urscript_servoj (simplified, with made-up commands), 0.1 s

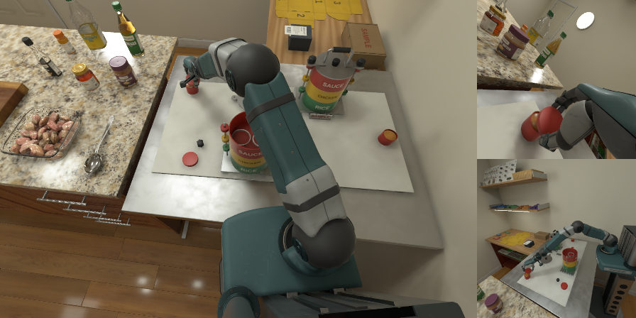R joints -23 56 75 -3 0, 754 306 97, 24 10 -97, 89 37 26, 54, tips 15 12 125, 24 81 126, 6 81 125. Torso joints 712. Base. Head -4 62. Camera 4 169 764, 46 -4 -88, -7 -100 0
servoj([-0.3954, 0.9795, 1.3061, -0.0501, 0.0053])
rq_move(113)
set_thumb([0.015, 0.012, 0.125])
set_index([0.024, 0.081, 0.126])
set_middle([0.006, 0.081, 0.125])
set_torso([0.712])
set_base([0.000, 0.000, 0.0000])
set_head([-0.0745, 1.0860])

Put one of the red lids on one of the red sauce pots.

servoj([-0.4042, 0.9994, 1.2695, -0.0627, 0.0031])
rq_move(151)
set_thumb([0.016, 0.025, 0.124])
set_index([0.023, 0.074, 0.125])
set_middle([0.006, 0.075, 0.124])
set_base([0.000, 0.000, -0.0001])
